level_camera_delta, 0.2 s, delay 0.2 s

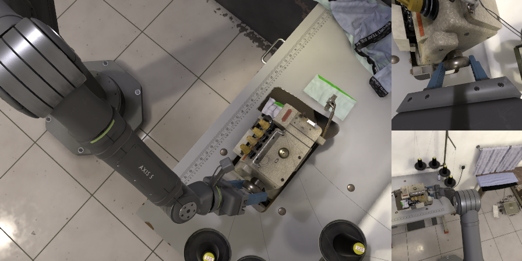R 140 887 31, 79 60 12, 58 -67 -47, 58. Camera 1645, 0 98 20, 100 0 0

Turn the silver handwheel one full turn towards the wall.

R501500500521500527513
